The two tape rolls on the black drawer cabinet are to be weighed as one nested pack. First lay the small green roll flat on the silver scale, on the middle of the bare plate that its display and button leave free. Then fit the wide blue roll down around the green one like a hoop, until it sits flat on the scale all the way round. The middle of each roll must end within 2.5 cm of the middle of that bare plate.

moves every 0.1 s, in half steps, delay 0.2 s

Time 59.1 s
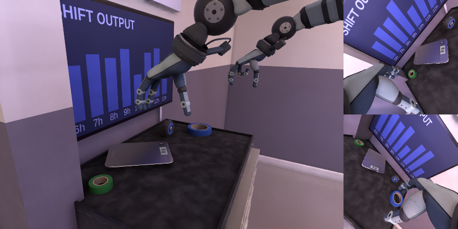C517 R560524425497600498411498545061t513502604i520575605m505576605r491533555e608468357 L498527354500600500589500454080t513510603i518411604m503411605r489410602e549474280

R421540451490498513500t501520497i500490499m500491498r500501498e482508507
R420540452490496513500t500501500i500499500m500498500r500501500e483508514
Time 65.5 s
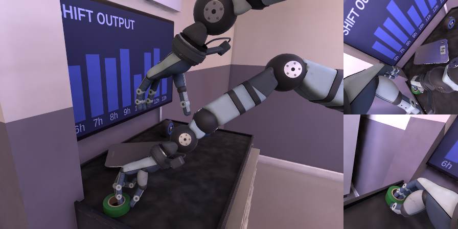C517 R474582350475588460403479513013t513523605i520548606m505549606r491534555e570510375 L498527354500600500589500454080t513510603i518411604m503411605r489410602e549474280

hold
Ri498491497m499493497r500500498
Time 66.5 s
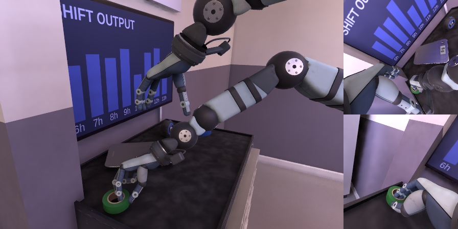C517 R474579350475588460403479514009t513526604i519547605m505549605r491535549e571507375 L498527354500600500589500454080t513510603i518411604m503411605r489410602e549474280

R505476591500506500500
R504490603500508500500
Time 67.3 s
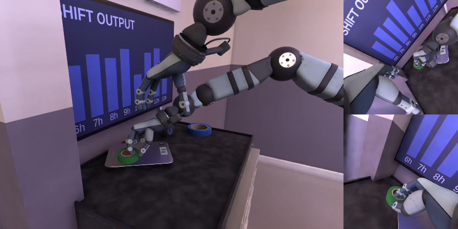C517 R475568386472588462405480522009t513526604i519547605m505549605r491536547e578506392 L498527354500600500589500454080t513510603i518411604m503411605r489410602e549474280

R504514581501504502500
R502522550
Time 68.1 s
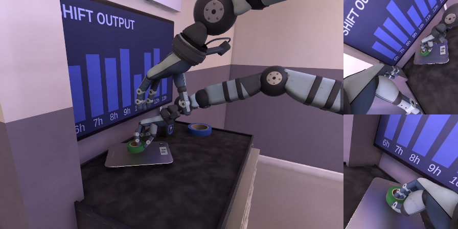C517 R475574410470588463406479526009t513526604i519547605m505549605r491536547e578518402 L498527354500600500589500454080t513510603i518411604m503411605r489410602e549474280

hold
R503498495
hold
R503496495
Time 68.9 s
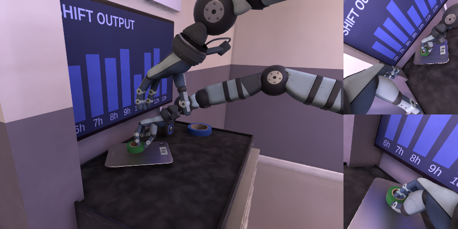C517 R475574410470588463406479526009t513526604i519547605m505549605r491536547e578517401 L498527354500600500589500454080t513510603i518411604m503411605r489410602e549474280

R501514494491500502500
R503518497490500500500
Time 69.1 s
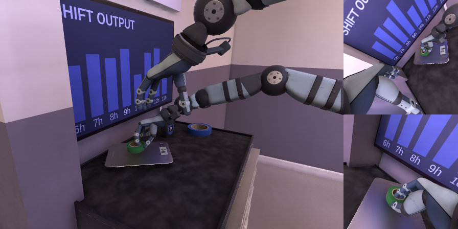C517 R475574410470588463406479526009t513526604i519547605m505549605r491536547e578518401 L498527354500600500589500454080t513510603i518411604m503411605r489410602e549474280

R503514500493500501500
hold
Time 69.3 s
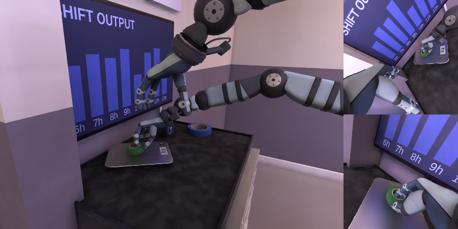C517 R475576409470587461406480527009t513526604i519547605m505549605r491536547e578520402 L498527354500600500589500454080t513510603i518411604m503411605r489410602e549474280

R503500497498500501500
hold
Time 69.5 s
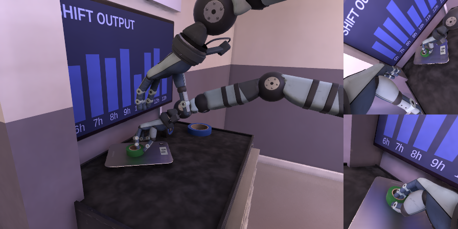C517 R475577409470586458406481527009t513526604i519547605m505549605r491536547e578523403 L498527354500600500589500454080t513510603i518411604m503411605r489410602e549474280

hold
Rt501512496i499493497m500495498
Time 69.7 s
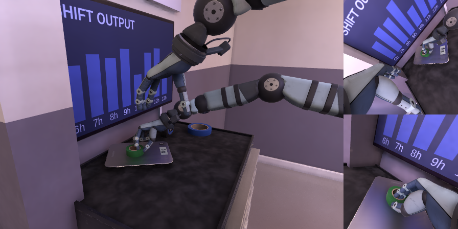C517 R475578409470585457406480527009t513526604i519547605m505549605r491536547e578523403 L498527354500600500589500454080t513510603i518411604m503411605r489410602e549474280

Rt500504499i500498499m500498499
Rt500499500i500501500m500501500
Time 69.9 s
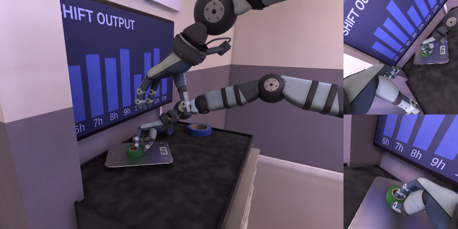C517 R475578409470585457406480527009t513526604i519547605m505549605r491536547e578523403 L498527354500600500589500454080t513510603i518411604m503411605r489410602e549474280

hold
Rt500499500i500501500m500501500
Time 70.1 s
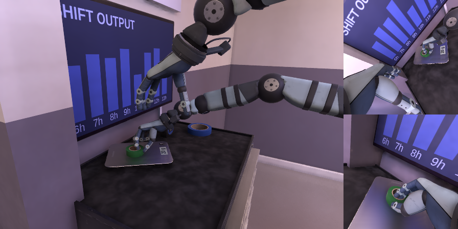C517 R475578409470585457406480527010t513526604i519547605m505549605r491536547e578523403 L498527354500600500589500454080t513510603i518411604m503411605r489410602e549474280

Ri500501500m500501500
Rt500497500i500503500m500503500
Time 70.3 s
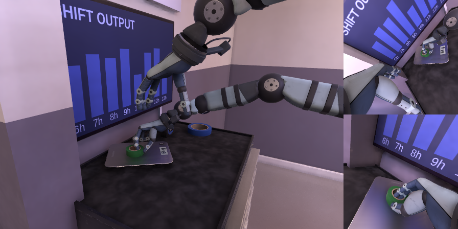C517 R475578409470585457406480527013t512524604i519549606m505551605r491536547e578523403 L498527354500600500589500454080t513510603i518411604m503411605r489410602e549474280

Rt500493500i500509500m500507500r500499502
Rt500493500i500510500m500507500r500499504
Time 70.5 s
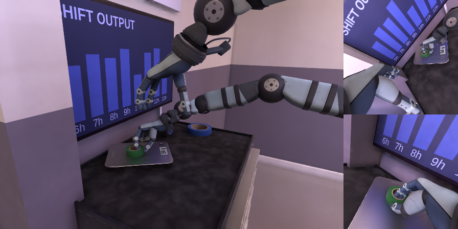C517 R475578409470585457406480527014t512524604i520549606m505551605r491536547e578523403 L498527354500600500589500454080t513510603i518411604m503411605r489410602e549474280

Rt500496500m500506500r500499504
Rt501500500r500499505
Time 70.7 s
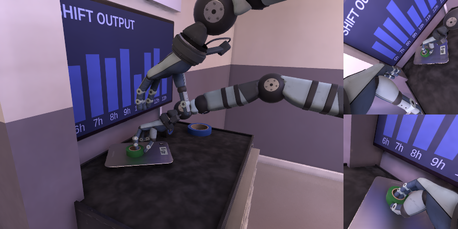C517 R475578409470585457406480527018t512522604i519552606m505554605r491536547e578523403 L498527354500600500589500454080t513510603i518411604m503411605r489410602e549474280

Rt500501500r500499504
R503496497r500499504
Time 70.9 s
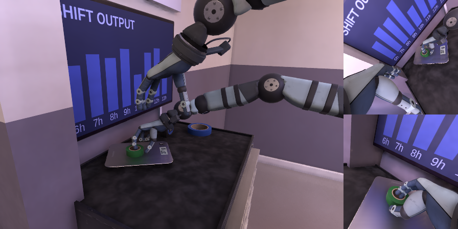C517 R475578409470585457406480527028t512518604i520558606m505558605r491535550e578523403 L498527354500600500589500454080t513510603i518411604m503411605r489410602e549474280

R503482497t500501500
R508466501
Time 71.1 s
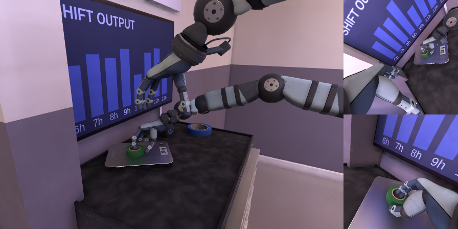C517 R475578409470585457406480527029t513518604i520560606m505559605r491534553e578523403 L498527354500600500589500454080t513510603i518411604m503411605r489410602e549474280

R527454517500502500500
R548450533500504500500
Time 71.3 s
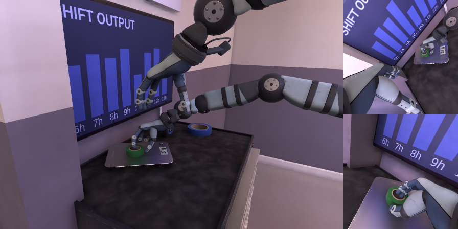C517 R474576409470585457406480527028t513518604i520560606m505560605r491534555e578522403 L498527354500600500589500454080t513510603i518411604m503411605r489410602e549474280

R568464548500506497500
R581482558499510493500
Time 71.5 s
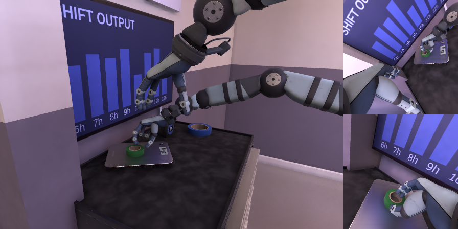C517 R477572411470585458406480528028t513519604i520560606m505560605r491533555e580518404 L498527354500600500589500454080t513510603i518411604m503411605r489410602e549474280

R586494564499514493500
R584496566499516493500
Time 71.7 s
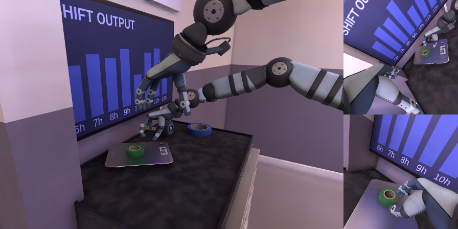C517 R483568416469586458407481530028t513519604i520560606m505560605r491533555e585510407 L498527354500600500589500454080t513510603i518411604m503411605r489410602e549474280

R583498564500516490500
R581500565500516490500
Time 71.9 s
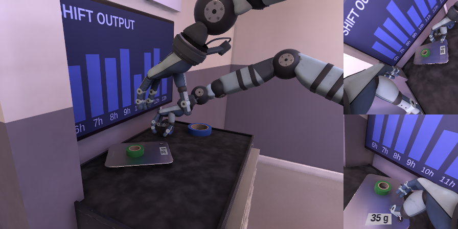C517 R493567423469586460408483535028t513519604i520560606m505560605r491533555e592505410 L498527354500600500589500454080t513510603i518411604m503411605r489410602e549474280

R578502568500518490500
R575504573500518490500
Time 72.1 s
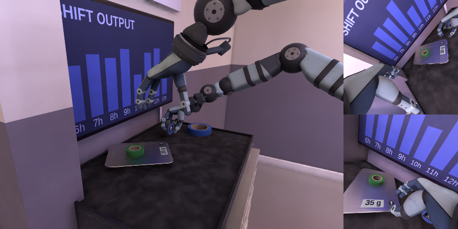C517 R501567430469587461410486541028t513519604i520560606m505560605r491533555e597500413 L498527355500600500589500454080t513510603i518411604m503411605r489410602e549474280

R569508578500518490500
R561512582500518490500
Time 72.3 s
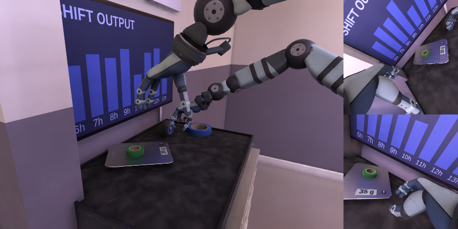C517 R510568438470588463412490547028t513519604i520560606m505560605r491533555e603498415 L498527354500600500589500454080t513510603i518411604m503411605r489410602e549474280

R555514584500518490500
R554516585498516491500
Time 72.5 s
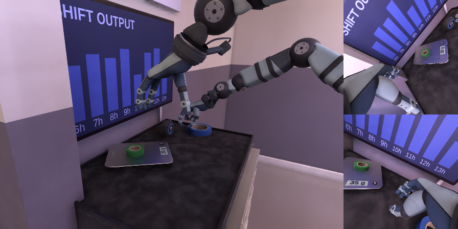C517 R518569447471589465415493553028t513519604i520560606m505560605r491533555e607497417 L498527354500600500589500454080t513510603i518411604m503411605r489410602e549474280

R550514581499512493500
R546514573501510494500
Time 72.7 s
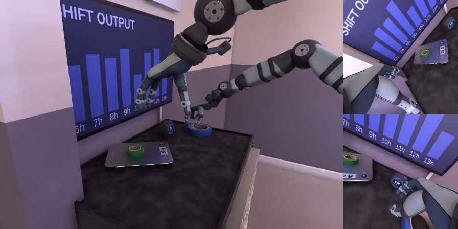C517 R524570456471590466419496558028t513519604i520560606m505560605r491533555e609499420 L498527355500600500589500454080t513510603i518411604m503411605r489410602e549474280

R536508553500508497500
R525506534
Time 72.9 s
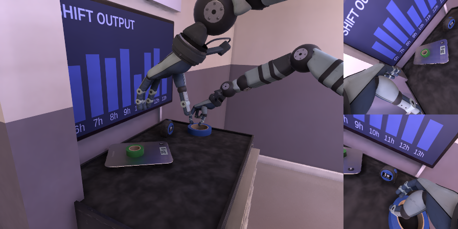C517 R529572466472590467422499562028t513519604i520560606m505560605r491533555e611502423 L498527355500600500589500454080t513510603i518411604m503411605r489410602e549474280

R511500514502502499500
hold
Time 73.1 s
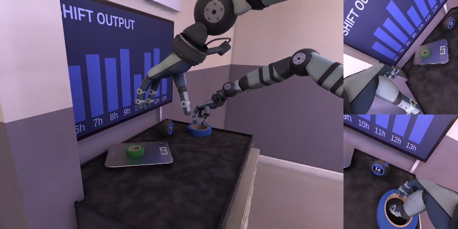C517 R533574472472590467424500565028t513519604i520560606m505560605r491533555e613505425 L498527355500600500589500454080t513510603i518411604m503411605r489410602e549474280

hold
R502498496
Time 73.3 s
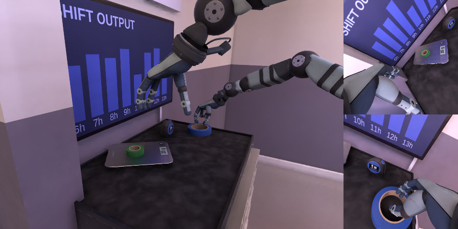C517 R535574475473591468424500565028t513519604i520560606m505560605r491533555e613506425 L498527355500600500589500454080t513510603i518411604m503411605r489410602e549474280

hold
Rt500494501i501508500m500503500r500500501
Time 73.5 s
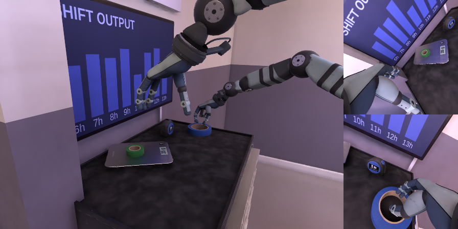C517 R535574475473591468424500565028t513519604i520560606m505560605r491533555e613506425 L498527354500600500589500454080t513510603i518411604m503411605r489410602e549474280

Rt500478500i500525497m500517500r500502513
Rt499462494i499538492m499535495r498522536
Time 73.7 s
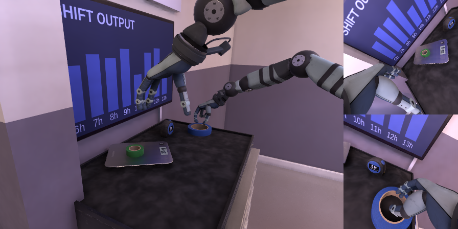C517 R535574475473591468424500565028t513519604i520560606m505560605r491533555e613506425 L498527354500600500589500454080t513510603i518411604m503411605r489410602e549474280

Rt499458486i498541485m498542489r497553540
Rt498469485m498535487r495575519
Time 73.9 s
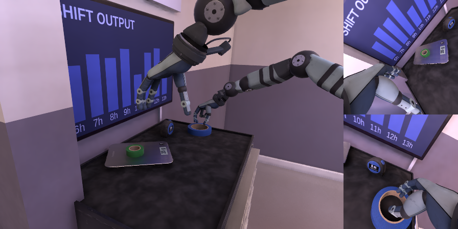C517 R535574475473591468424500565040t513513605i520568606m505564605r492533558e613506425 L498527355500600500589500454080t513510603i518411604m503411605r489410602e549474280

Rt500483489i499515491m499520490r500559499
Rt501493494i499505496m500509494
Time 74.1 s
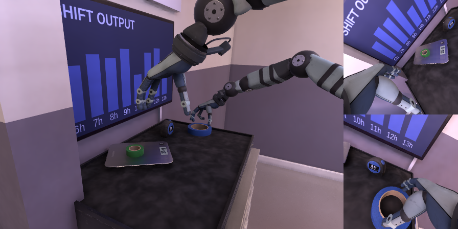C517 R535574475473591468424500565080t512486601i519595599m504590602r490550590e613506425 L498527355500600500589500454080t513510603i518411604m503411605r489410602e549474280

Rt502497496r502510493
R500500497t501502501i500498502m500498501r501501500
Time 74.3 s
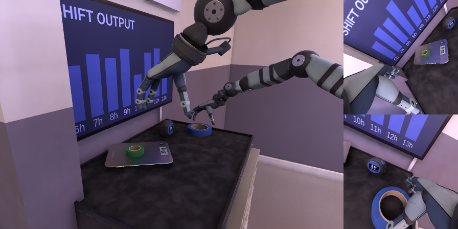C517 R535574475473591468424500565080t511472592i518608591m503607594r487601594e613506425 L498527355500600500589500454080t513510603i518411604m503411605r489410602e549474280

R501506494i500497502m500498501r500499501
R499516493t500501501i500499501m500499501r500499501
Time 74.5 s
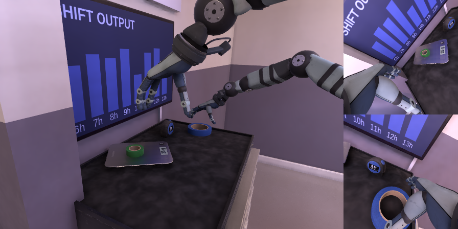C517 R535574475473591468424500565080t512469590i518609590m504610591r489609589e613506425 L498527355500600500589500454080t513510603i518411604m503411605r489410602e549474280

R499522493t500501501i500498501m500499500r500499501
R501526494t500505504i500496503m500498501
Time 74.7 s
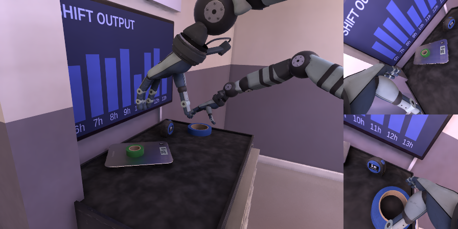C517 R535575475473591468424500565080t513471591i518608592m504609592r489609590e613506425 L498527355500600500589500454080t513510603i518411604m503411605r489410602e549474280

R502524496t499500500i500499500m499500500
R502516496t500504503i500497502m500499501
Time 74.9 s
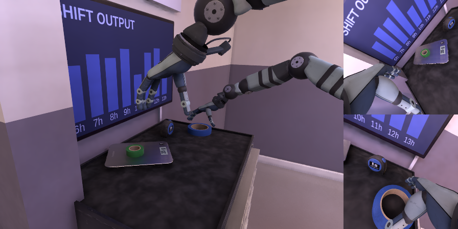C517 R534578474473591468424500565080t513471591i518607592m504609592r489608590e612508426 L498527355500600500589500454080t513510603i518411604m503411605r489410602e549474280

R502508496t500498498i500502498m500500501
Ri500502499
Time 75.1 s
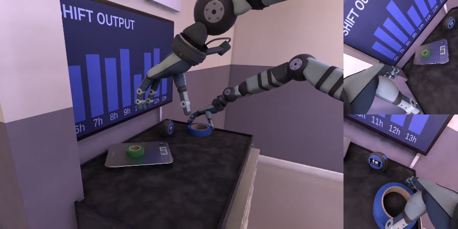C517 R534581474473591468424500565080t513473593i518605594m503607593r489608590e612509426 L498527355500600500589500454080t513510603i518411604m503411605r489410602e549474280

hold
hold
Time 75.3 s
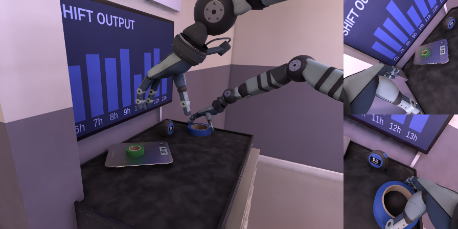C517 R534582474473591468424500565080t513474593i518605594m503607593r489608591e612510426 L498527355500600500589500454080t513510603i518411604m503411605r489410602e549474280

hold
hold
R499496496
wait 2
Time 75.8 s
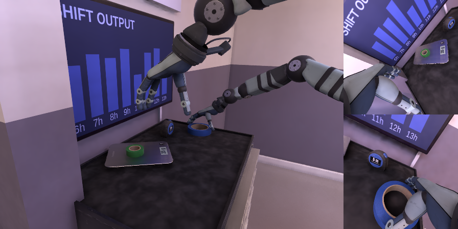C517 R534582474473591468424500565080t513472591i518607592m503607594r489608591e612510426 L498527355500600500589500454080t513510603i518411604m503411605r489410602e549474280

hold
Rt500502503i500497503m500496503r500496503
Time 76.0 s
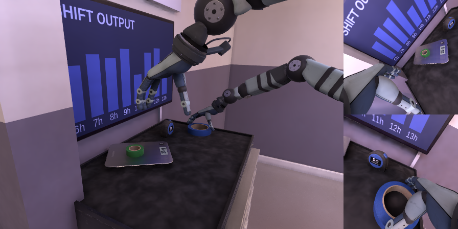C517 R534582474473591468424500565080t513472591i518607592m503607594r489608591e611510426 L498527355500600500589500454080t513510603i518411604m503411605r489410602e549474280

Rt500504504i500495504m500495504r500494504
Ri500494504m500495504
Rt500503502i500493505m500495504r500495504
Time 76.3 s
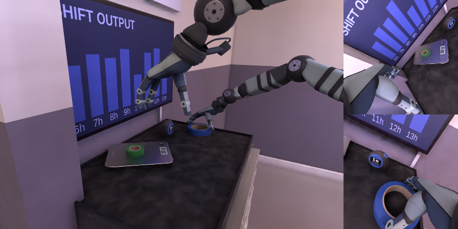C517 R534582474473591468424500565080t513473593i518606593m503606595r490606592e611510426 L498527355500600500589500454080t513510603i518411604m503411605r489410602e549474280

Rt500502501m500495503r500496503
Rt500502501i500495503m500494503r500495503
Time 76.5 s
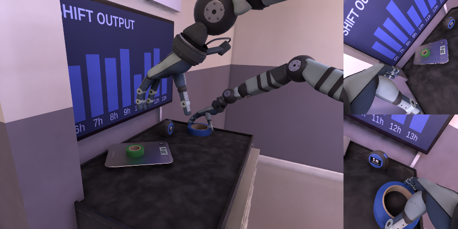C517 R534582474473591468424500565080t513475595i518602596m503603598r490603594e611510426 L498527355500600500589500454080t513510603i518411604m503411605r489410602e549474280

Rt500503502i500493504m500494503r500494503
Rt500504502m500495503r500495503
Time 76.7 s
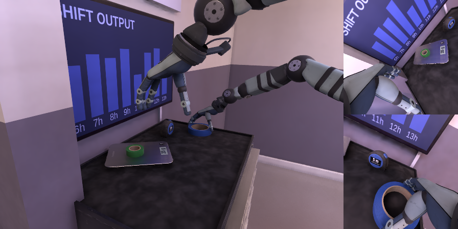C517 R534582474473591468424500565080t513476596i518599599m503600600r490600596e611510426 L498527355500600500589500454080t513510603i518411604m503411605r489410602e549474280

Rt500503502i500499501m500501500r500496503
Rt500505502i500498500m500500499r500496503
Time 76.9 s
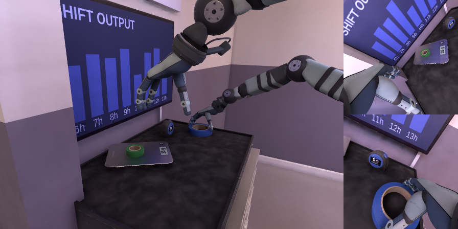C517 R534582474473591468424500565080t513477597i518596600m503597601r490597598e611510426 L498527355500600500589500454080t513510603i518411604m503411605r489410602e549474280

Rt500509504i499494502m500497500r500497501
Rt499513504i499490503m500493501r500496501
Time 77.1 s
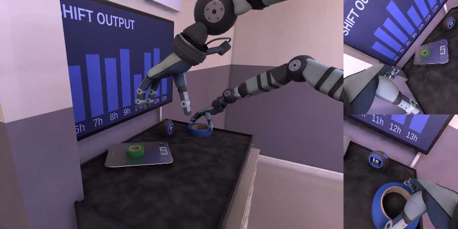C517 R534582474473591468424500565080t513479598i518597600m503598601r490595600e612510426 L498527355500600500589500454080t513510603i518411604m503411605r489410602e549474280

Rr500495502
Rt498514505i500488505m500492503r501497501
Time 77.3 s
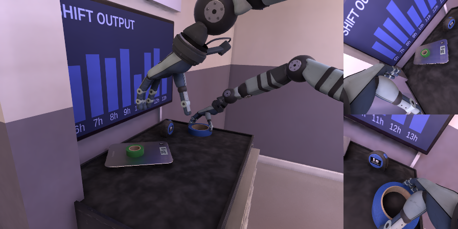C517 R534582474473591468424500565080t514480598i518597600m503598601r489595600e611510426 L498527355500600500589500454080t513510603i518411604m503411605r489410602e549474280

Rm500492503r501496501
Rt497513505r501495501
Rr501497501
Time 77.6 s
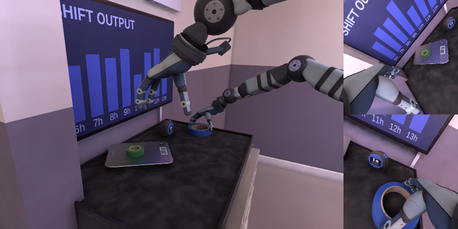C517 R534582474473591468424500565080t514480598i518596600m503597601r489595600e611510426 L498527355500600500589500454080t513510603i518411604m503411605r489410602e549474280

R502492496
R503478497t499515505i499491503m500494501r500499501
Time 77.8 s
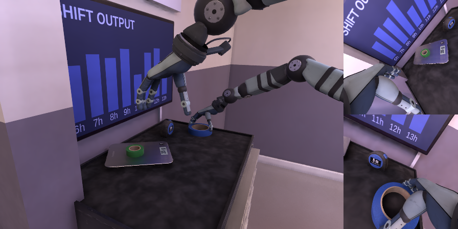C517 R534581474472591468424500565080t513479598i518595601m504596602r490594600e611510426 L498527355500600500589500454080t513510603i518411604m503411605r489410602e549474280

R498454488
R490432472500502500500r500497501
